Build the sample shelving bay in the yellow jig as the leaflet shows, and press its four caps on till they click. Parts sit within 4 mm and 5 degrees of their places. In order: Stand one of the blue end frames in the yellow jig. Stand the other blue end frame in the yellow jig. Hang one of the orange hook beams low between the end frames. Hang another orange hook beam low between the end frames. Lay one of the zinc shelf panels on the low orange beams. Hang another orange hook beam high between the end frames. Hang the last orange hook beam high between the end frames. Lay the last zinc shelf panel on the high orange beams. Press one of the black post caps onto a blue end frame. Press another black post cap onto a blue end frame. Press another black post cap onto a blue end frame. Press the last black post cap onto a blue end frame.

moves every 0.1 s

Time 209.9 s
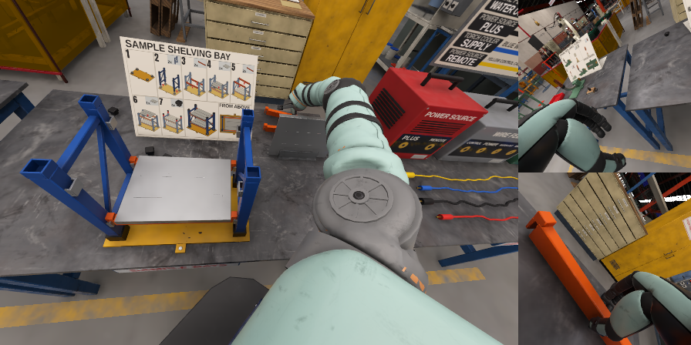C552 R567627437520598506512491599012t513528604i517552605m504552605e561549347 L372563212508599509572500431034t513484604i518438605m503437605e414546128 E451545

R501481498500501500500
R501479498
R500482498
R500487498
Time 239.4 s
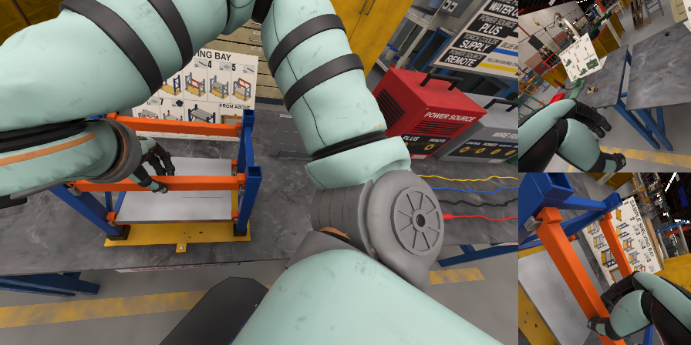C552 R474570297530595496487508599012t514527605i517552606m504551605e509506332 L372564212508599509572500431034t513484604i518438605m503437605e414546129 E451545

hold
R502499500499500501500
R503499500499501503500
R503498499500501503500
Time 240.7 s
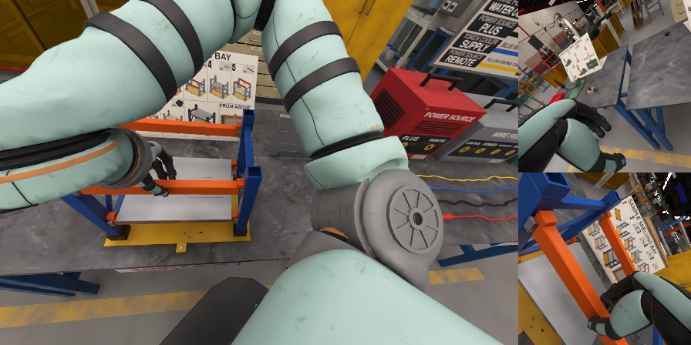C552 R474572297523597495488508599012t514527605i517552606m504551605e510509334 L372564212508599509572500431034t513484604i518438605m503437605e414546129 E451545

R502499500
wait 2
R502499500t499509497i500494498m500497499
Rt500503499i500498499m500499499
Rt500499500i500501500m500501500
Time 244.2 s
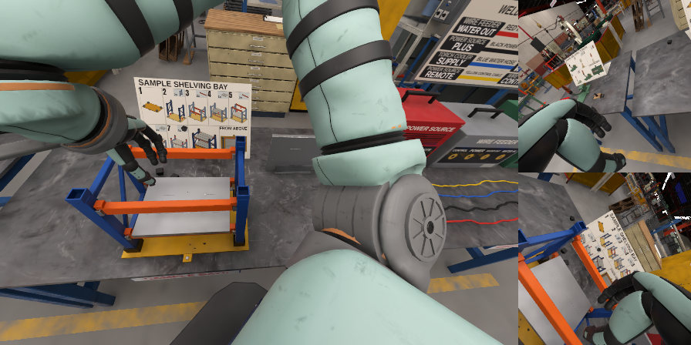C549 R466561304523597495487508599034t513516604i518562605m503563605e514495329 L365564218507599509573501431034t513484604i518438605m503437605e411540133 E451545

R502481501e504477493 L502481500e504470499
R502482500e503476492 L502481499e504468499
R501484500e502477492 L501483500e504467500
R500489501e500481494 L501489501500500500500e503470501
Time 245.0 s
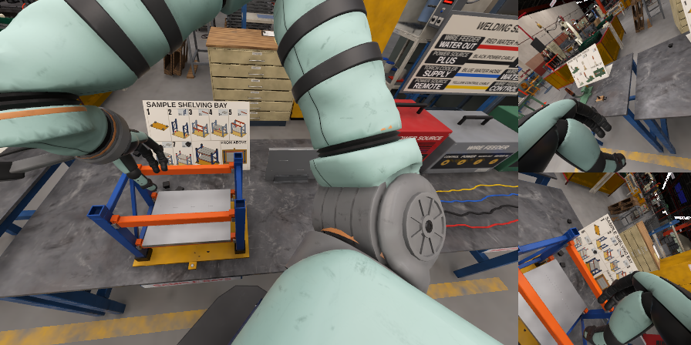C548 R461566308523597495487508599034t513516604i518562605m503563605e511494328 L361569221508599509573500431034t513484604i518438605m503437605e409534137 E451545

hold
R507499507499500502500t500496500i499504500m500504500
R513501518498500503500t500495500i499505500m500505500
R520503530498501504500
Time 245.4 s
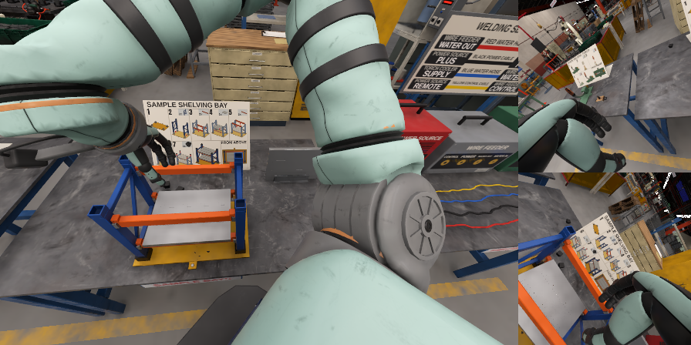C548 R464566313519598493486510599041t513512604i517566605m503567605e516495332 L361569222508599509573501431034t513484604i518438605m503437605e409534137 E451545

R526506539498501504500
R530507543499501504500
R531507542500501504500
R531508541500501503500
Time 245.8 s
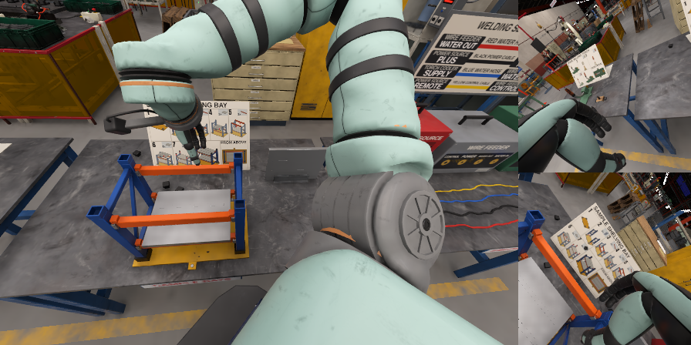C548 R476570331513599491487511599044t513511604i517567605m503568605e537501340 L361569221507599509573501431034t513484604i518438605m503437605e409535136 E451545

R532509540500501502500
R533509539501501502500
R534510538
R535510538502501501500
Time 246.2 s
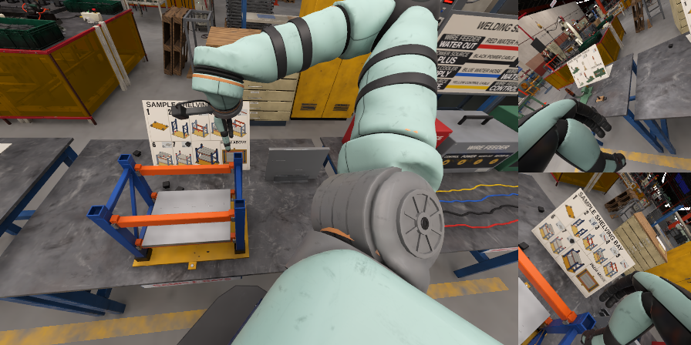C548 R491575349510599491488511599044t513511604i517567605m503568605e559510342 L361569221507599509573501431034t513484604i518438605m503437605e409535136 E451545

R536510537502501501500
R537511535502501501500
R537512534
R538513532502501500500
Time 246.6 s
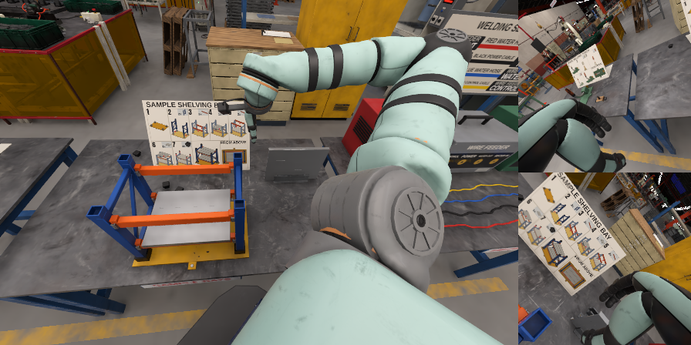C548 R507581364508599492489509599044t513511604i517567605m503568605e578521338 L360569221507599509573501431034t513484604i518438605m503437605e408534136 E451545

R539513531
R540513530502501500500
R541514529
R542515526502501499500
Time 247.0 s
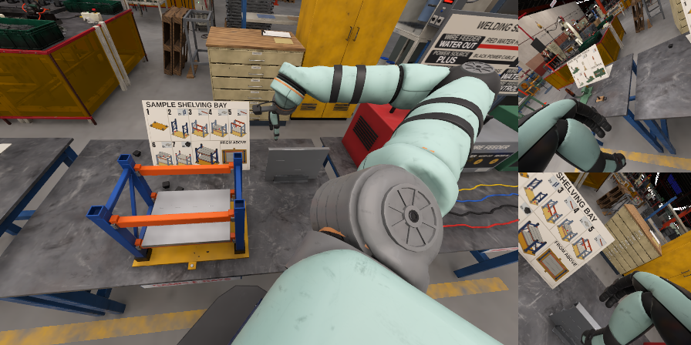C548 R525588377508599494490507599044t513511604i517567605m503568605e591529329 L360569221507599509573501431034t513484604i518438605m503437605e408534136 E451545

R543516523
R543518520502501499500e514502483
R542520518
R539521514501500499500
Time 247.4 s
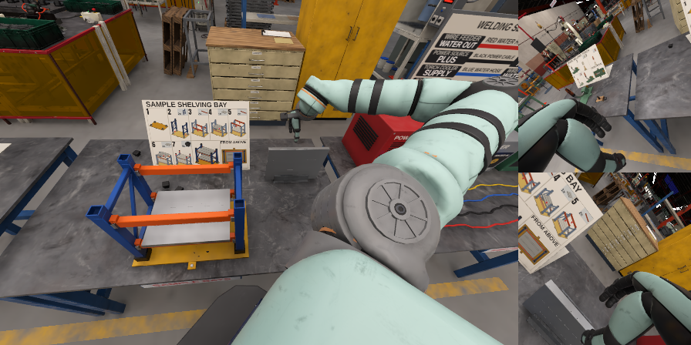C548 R543597386510599495491506599044t513511604i517567605m503568605e598531322 L360568221507599509573501431034t513484604i518438605m503437605e408534136 E451545

R535521510501500499500e506498491
R524519505e502494496
R513513502e498494501
R505506500
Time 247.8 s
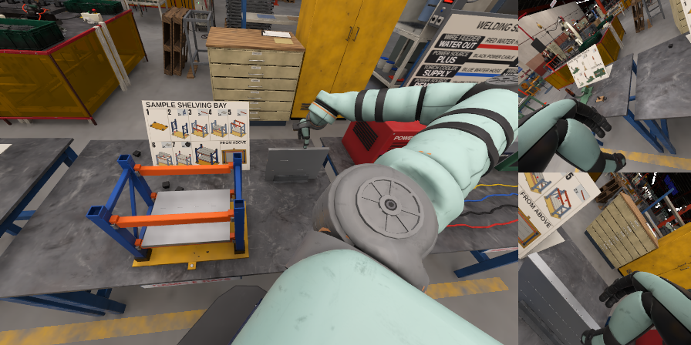C548 R552604389510599496491505599044t513511604i517567605m503568605e599530320 L360569221507599509573501431034t513484604i518438605m503437605e408534137 E451545

R501501499
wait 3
R501498499
hold
R500498498
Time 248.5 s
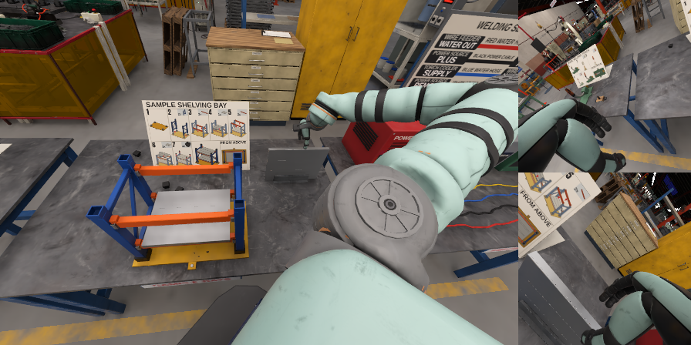C548 R552605389510599496491505600044t513511604i517567605m503568605e599530320 L360569221507599509573501431034t513484604i518438605m503437605e408534137 E451545

hold
R501498499
hold
hold
R500503499
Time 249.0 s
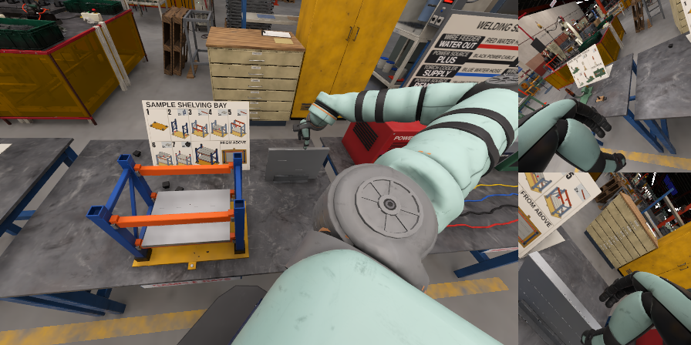C548 R552605388510599496491505600044t513511604i517567605m503568605e599530319 L360569221507599509573501431034t513484604i518438605m503437605e408534137 E451545

R500508500
R500514500e492494509
R500519500501500499500e488493513
R500521500e488496514
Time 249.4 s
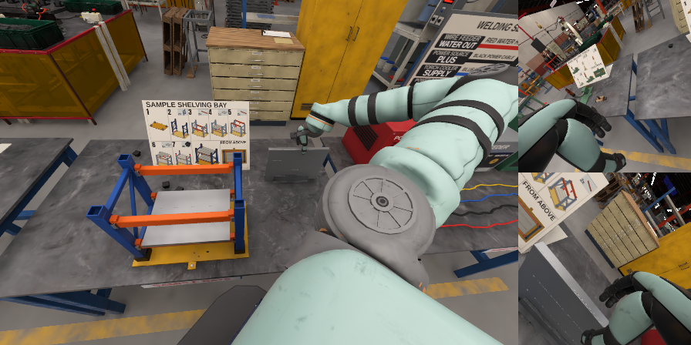C548 R552612389511599496492505600044t513511604i517567605m503568605e595528323 L360568221507599509573501431034t513484604i518438605m503437605e408534137 E451545

R500519500e488496513
R501513500
R501508499
hold
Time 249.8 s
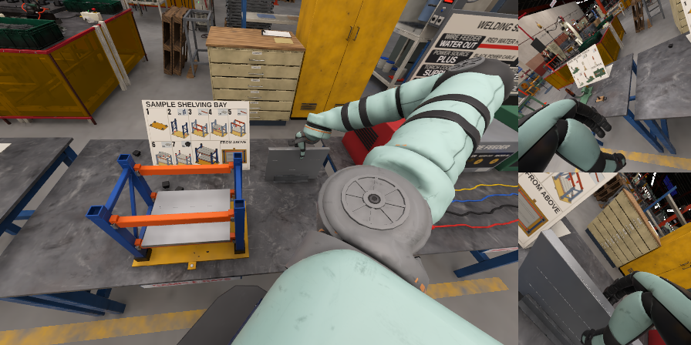C548 R552619389511599496492505600044t513511604i517567605m503568605e592527328 L360568221507599509573501431034t513484604i518438605m503437605e408534136 E451545

hold
hold
Rt500506500i500495500m500495500
hold
Rt500506500i500495500m500495500
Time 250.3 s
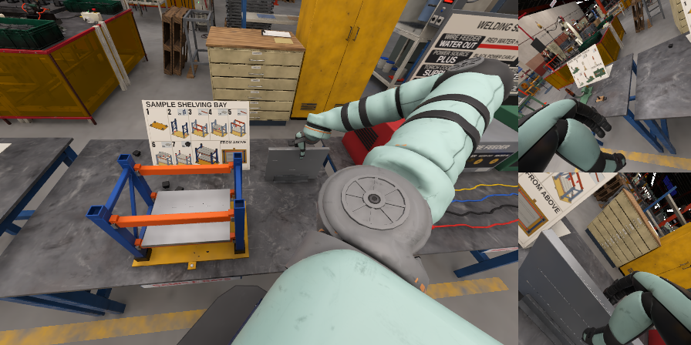C548 R552619389511599496492505600039t513514604i517565605m503565605e592527328 L360568221507599509573501431034t513484604i518438605m503437605e408534136 E451545

Rt500504500i500495500m500495500
Rt500504500i500495500m500496500
Rt500504500i500495500m500495500
Rt500504500i500495500m500495500
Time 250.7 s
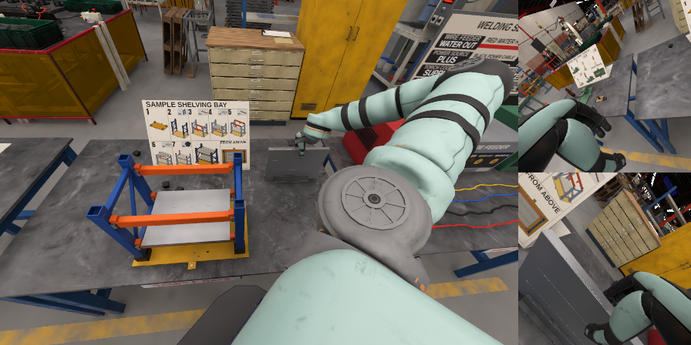C548 R552618389511599496492505600026t513520605i517558605m503559605e592527328 L360568221507599509573501431034t513484604i518438605m503437605e408534136 E451545

Rt500504500i500495500m500496500
Rt500504500i500495500m500495500
Rt500504500i500494500m500495500
Rt500504500i500494500m500495500
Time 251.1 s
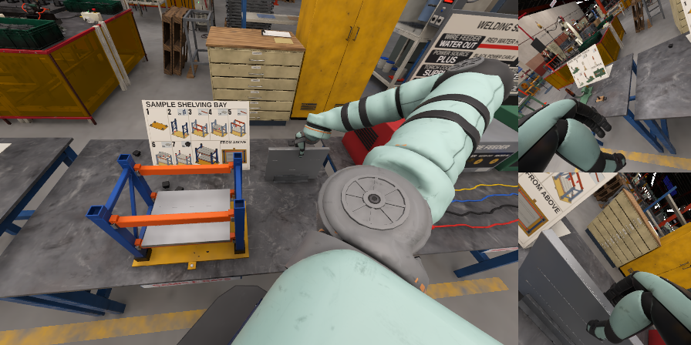C548 R552618389511599496492505600016t513524605i517552606m503553605e592527328 L360568221507599509573501431034t513484604i518438605m503437605e408534136 E451545

Rt500505500i500494500m500495500
Rt500505500i500494500m500495500
Rt500505500i501500500m500495500
Rt500505500m500495500
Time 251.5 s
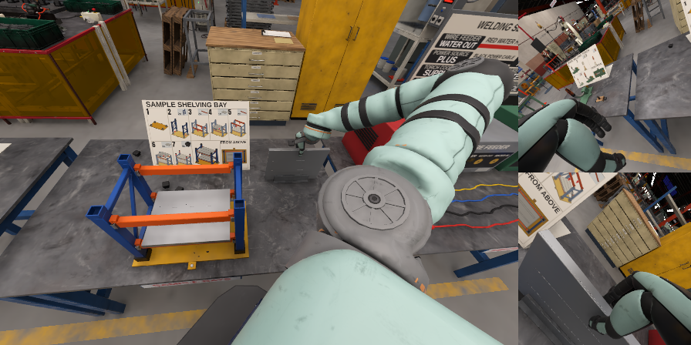C548 R552619389511599496492505600004t513529605i518546606m503547605e592527328 L360568221507599509573501431034t513484604i518438605m503437605e408534136 E451545

Rt499505500m500495500
Rt500504498i500494498m500499499
Rt501508496i499490497m501498498
Rt501512495i499489496m501497497
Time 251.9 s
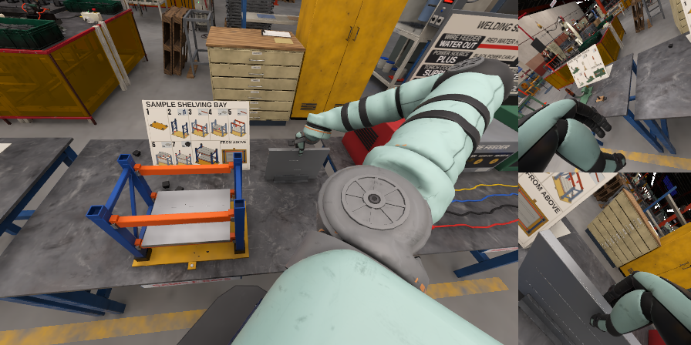C548 R552619389511599496492505600000t513532604i518544605m503545605e592527328 L360568221507599509573501431034t513484604i518438605m503437605e408534136 E451545

Ri499493498
Rm500498499
hold
hold
R501494499
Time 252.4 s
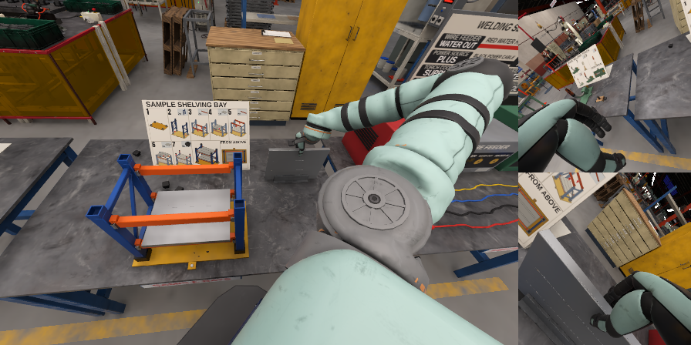C548 R552618389511599496492505600000t513532604i518544605m504544604e592527328 L360568221507599509573501431034t513484604i518438605m503437605e408534136 E451545

R500488499500500501500
R500481499
R500476499
R500474499
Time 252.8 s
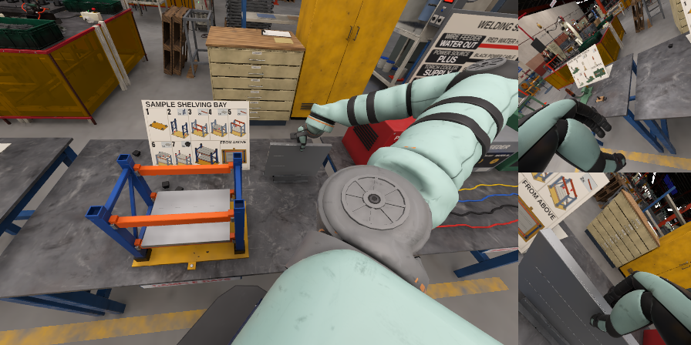C548 R552611389511599496492505600000t513532604i518544605m504544604e594526324 L360568221507599509573501431034t513484604i518438605m503437605e408534136 E451545

R500476499
R500482500
R500488500
R500493499
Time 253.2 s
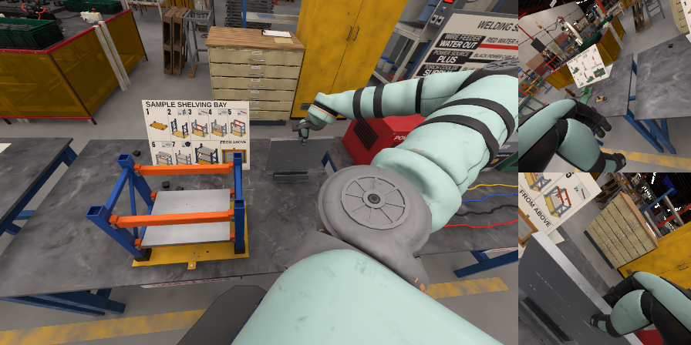C548 R552605389511599496492505600000t513532604i518544605m504544604e596525321 L360568221507599509573501431034t513484604i518438605m503437605e408534136 E451545

hold
hold
R497493500500500500500
R492489503
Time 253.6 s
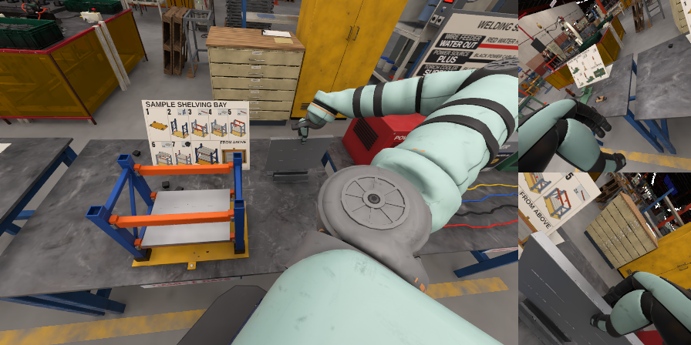C548 R551604389511599496492505600000t513532604i518544605m504544604e596525321 L360568221507599509573501431034t513484604i518438605m503437605e408534136 E451545

R484485506499500500500
R476481508
R470477509499500499500
R467474509499500499500t503511496i499493497
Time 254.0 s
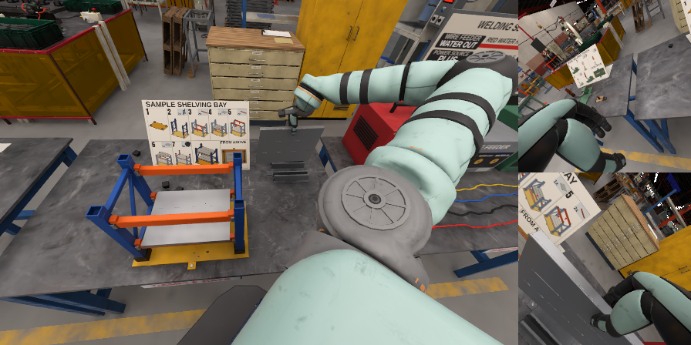C548 R539596393512599494492507599000t513532604i518543605m504544604e591525327 L360568221507599509573501431034t513484604i518438605m503437605e408534136 E451545

R465473508499500500500
R465474506499500500500
R465474505
R464473504499500500500
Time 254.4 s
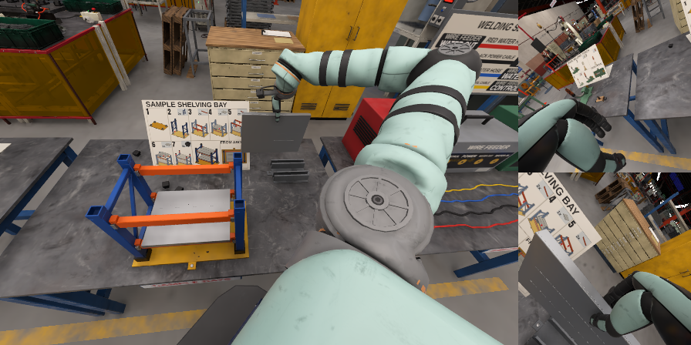C548 R526587396512599492492509599000t514532604i517543605m504544604e583525335 L361568221507599509573501431034t513484604i518438605m503437605e408534136 E451545

R464473502
R464473500499500499500
R465473497t501512496m500499500e472494514
R465473495500500500500
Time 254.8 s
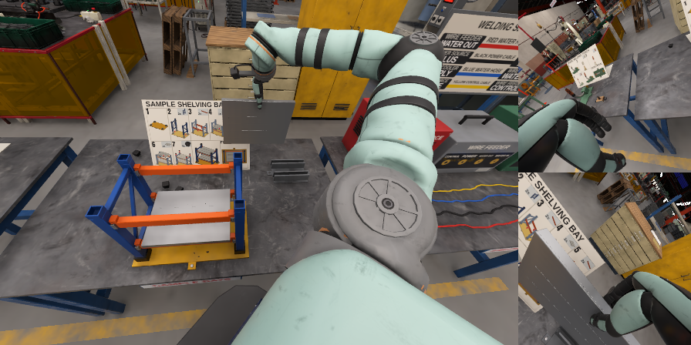C548 R508575397513599490492511599000t513532604i517543605m504544605e572523342 L361568221507599509573501431034t513484604i518438605m503437605e409534136 E451545

R465473493500500500500
R466474490499500500500
R467474487499500500500
R467474485
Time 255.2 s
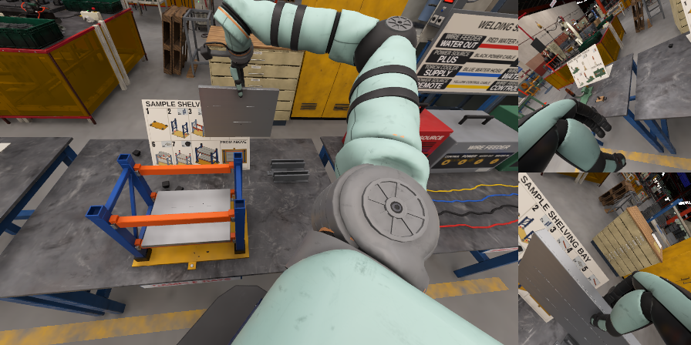C548 R493564393513598488492513599000t513532604i517544605m504545605e560520346 L361568221507599509573501431034t513484604i518438605m503437605e409535136 E451545

R468475482499501500500
R469475479
R471476476
R473477473500500500500
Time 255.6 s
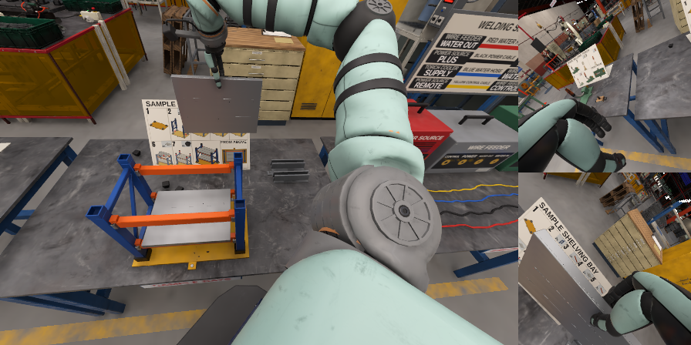C548 R479555383513598487493514599000t513532604i517544605m504545605e549515347 L361568221507599509573501431034t513484604i518438605m503437605e409535136 E451545

R475478470
R478480468500501500500
R480482466
R482483464
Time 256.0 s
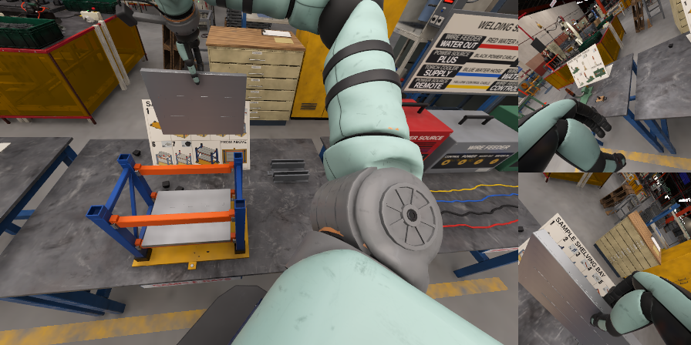C548 R468547369513598487494514599000t513532604i517544605m504545605e540510345 L361568221507599509573501431034t513484604i518438605m503437605e409535136 E451545

R485485462
R487486460
R489488459499501500500
R491490459
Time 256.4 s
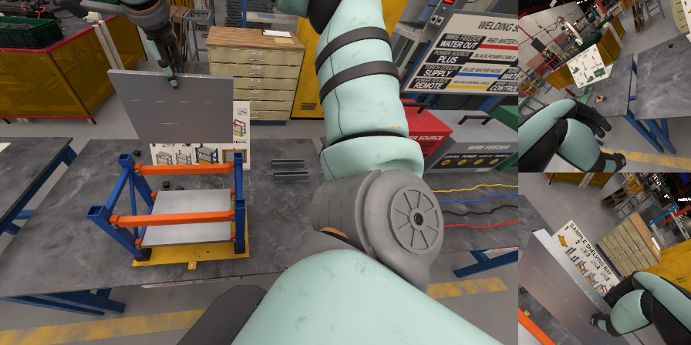C548 R463543354513598487495514599000t513532604i517544605m504545605e533504342 L361568221507599509573501431034t513484604i518438605m503437605e409535136 E451545

R493492458
R495493457
R497495457500501500500
R499496457
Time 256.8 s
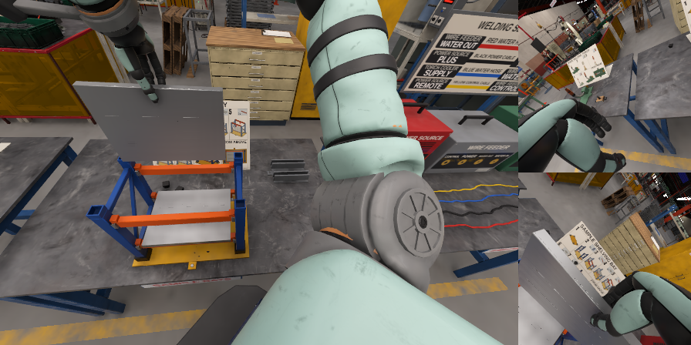C548 R460541333513598487496513599000t513532604i517544605m504545605e527500338 L361568221507599509573501431034t513484604i518438605m503437605e409535136 E451545

R500498457
R501500457
R503503458499501500500
R505505458
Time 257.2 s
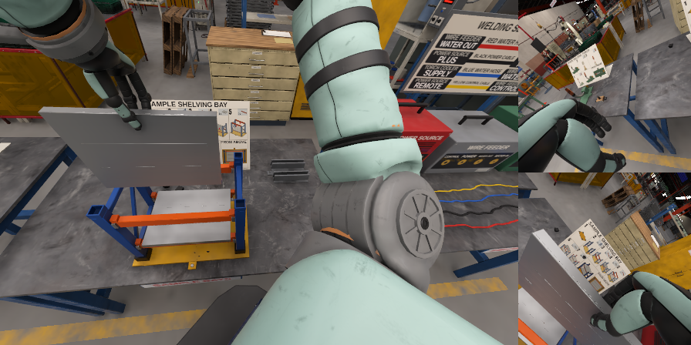C548 R459542316513598487497513599000t513532604i517544605m504545605e520497335 L361568221507599509573501431034t513484604i518438605m503437605e409535136 E451545

R506508459
R507511461e476507496
R507515466
R507519473499501500500
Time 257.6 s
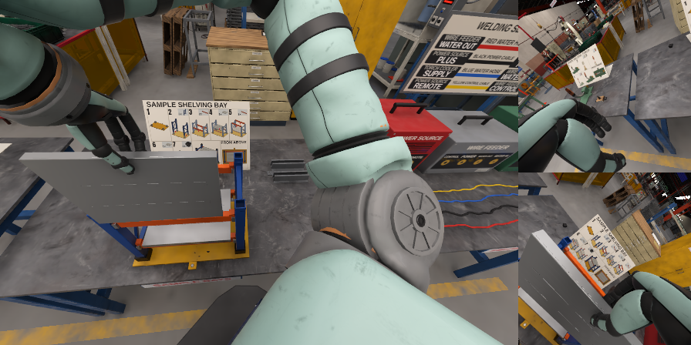C548 R462550298513598487497513599000t513532604i517544605m504545605e510499333 L361569221507599509573501431034t513484604i518438605m503437605e409534137 E451545

R506520483e485508498
R504518493e492507501
R503513499
R502507501
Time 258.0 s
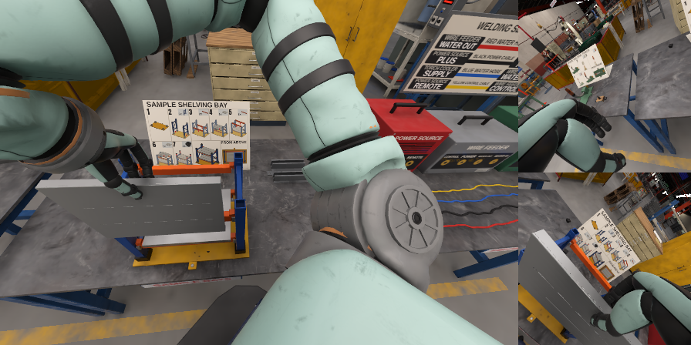C548 R463558295513598487498514599000t513532604i517544605m504545605e505503333 L361569221507599509573501431034t513484604i518438605m503437605e409534137 E451545

R502502501
hold
hold
hold
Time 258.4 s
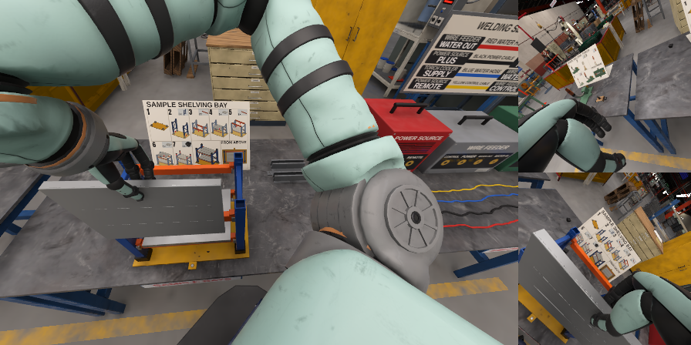C548 R463558295513598486498514599000t513532604i517544605m504545605e505504333 L361569221507599509573501431034t513484604i518438605m503437605e409535136 E451545

hold
R502498501
R503498501t502510496m500497498
hold
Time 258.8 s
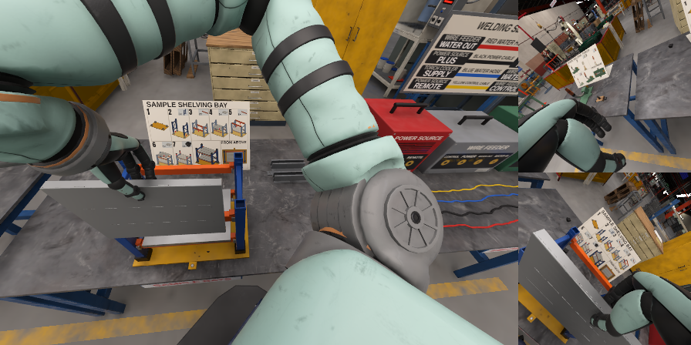C548 R463559295513598486498514599000t513532604i517544605m504545605e505504333 L361569221507599509573501431034t513484604i518438605m503437605e409534136 E451545

hold
hold
R502499501501500500500
R502500503503500500500
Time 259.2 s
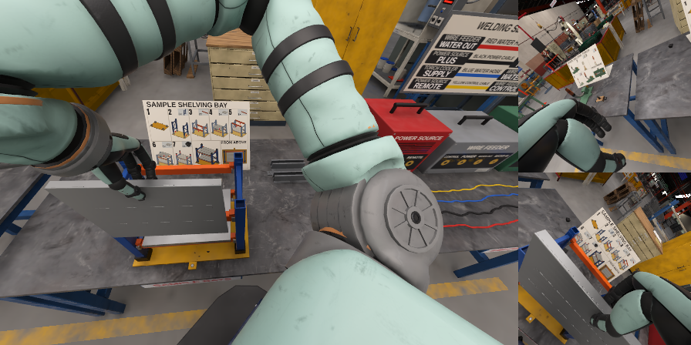C548 R463559295513598487498513599000t513532604i517544605m504544604e505504333 L361569221507599509573501431034t513484604i518438605m503437605e409534136 E451545

R503502505505500500500
R503503507506501499500
R503503509505501499500
R502501511504500500500
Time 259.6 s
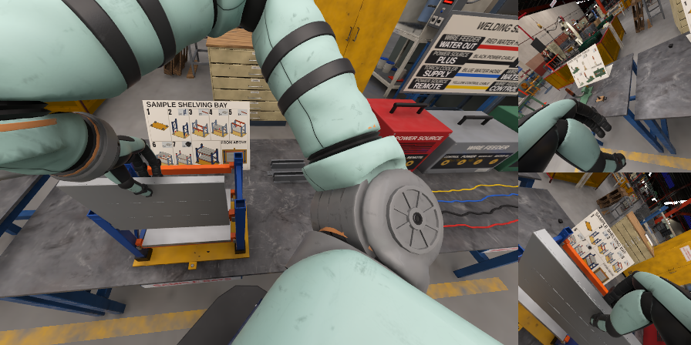C548 R464561299514599495499505600000t513532604i517543605m504544604e505503333 L361569221507599509573501431034t513484604i518438605m503437605e409534137 E451545

R501499514t501511496m500499500
R501498517500500500500
R500500523494499500500
R499501528489498500500
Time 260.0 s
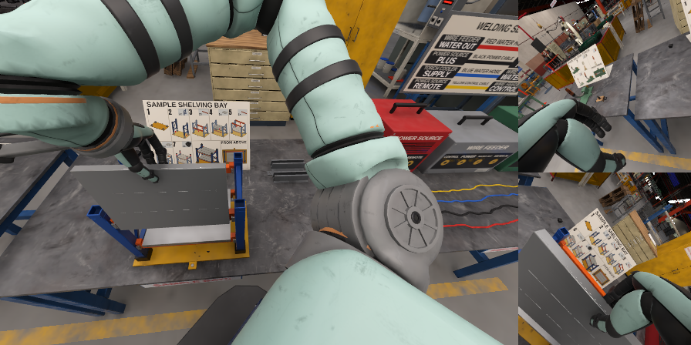C548 R463562308515598489498511599000t513531604i517544605m503544605e511504337 L361569221507599509573501431034t513484604i518438605m503437605e409534137 E451545

R499503532486498500500
R499505532485498500500
R498508532486497500500
R498510531486497500500
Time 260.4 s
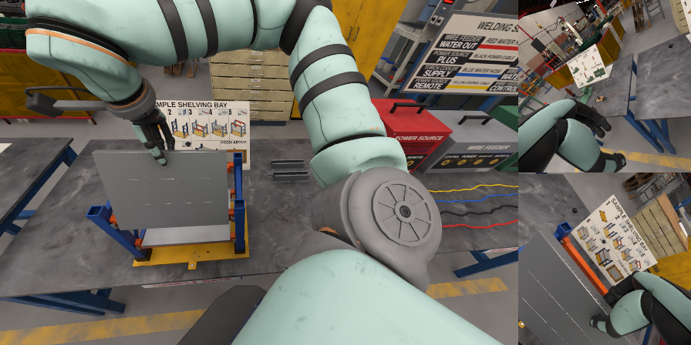C548 R462566321517593467494534594002t513531604i517546606m503544605e522513345 L361568221507599509573501431034t513484604i518438605m503437605e409534136 E451545

R498511529487498500500t500512496i500490496m500498499
R498511525489498500500
R499508519492498500500
R500505513495499500500
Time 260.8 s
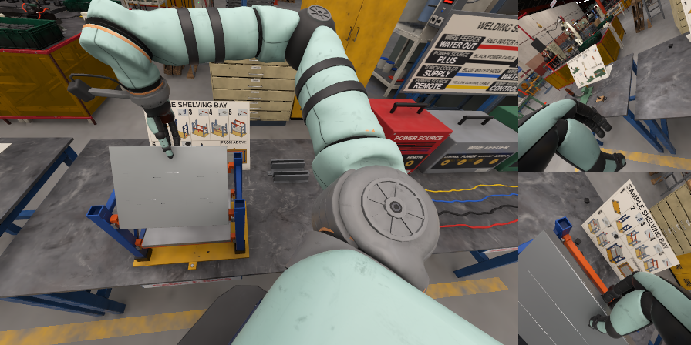C548 R461571330519586453492549587003t513529605i519546606m503543604e527519349 L361569221507599509573501431034t513484604i518438605m503437605e409535136 E451545

hold
R502498502
hold
hold
R501498501t501514496
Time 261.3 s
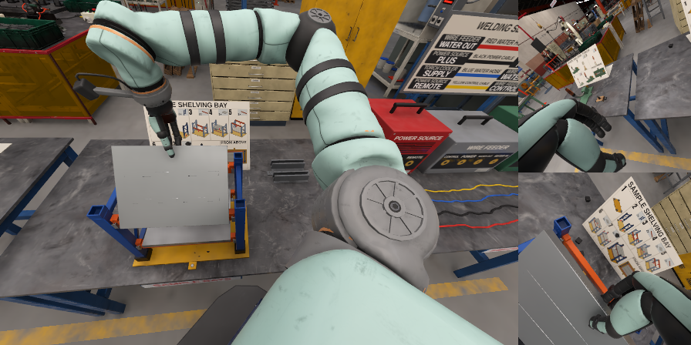C548 R461571331519586452492550586003t513529605i519546606m503543604e528520349 L361569221507599509573501431034t513484604i518438605m503437605e409535137 E451545

R501499502
R500501505498500500500
R500503509496500500500
R499507515493499500500
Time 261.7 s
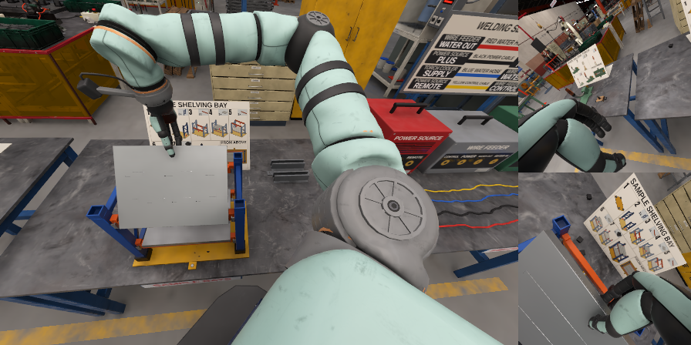C548 R460572333519584448493554584003t513529605i519546606m503543604e528522350 L361569221507599509573501431034t513484604i518438605m503437605e409535137 E451545

R498511519491499500500
R498514519490500500500
R499515519490500500500
R499517517490500499500
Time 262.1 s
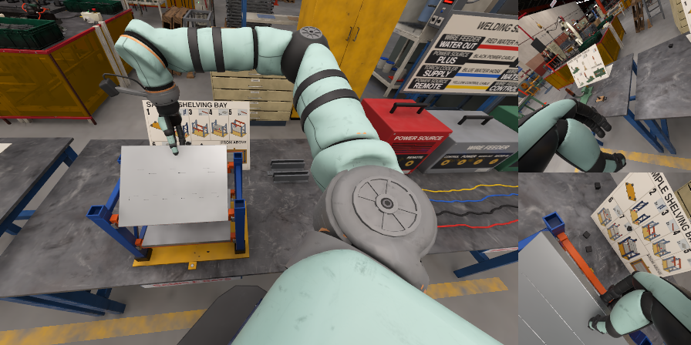C548 R459579340520574435493567574004t513528605i519546606m503544605e528527351 L361569221507599509573501431034t513484604i518438605m503437605e409535136 E451545

R499518516489500499500t502515495i498490497
R500517514490500500500
R501516512491500500500
R501512509493500500500
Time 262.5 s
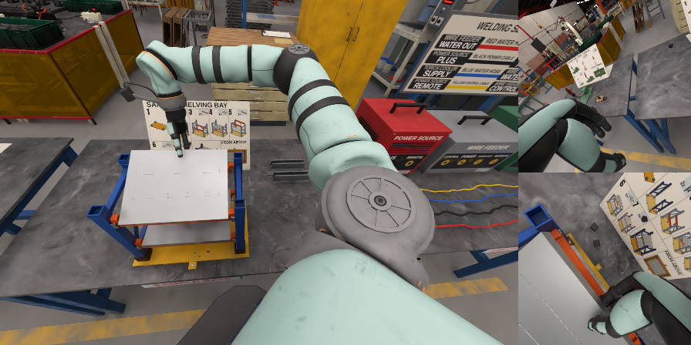C548 R458587345521561424494579562006t513527606i519548607m503544605e525534353 L361569221507599509573501431034t513484604i518438605m503437605e409535137 E451545

R501506507497500500500
R501501505
R501499503
R501498503501500501500
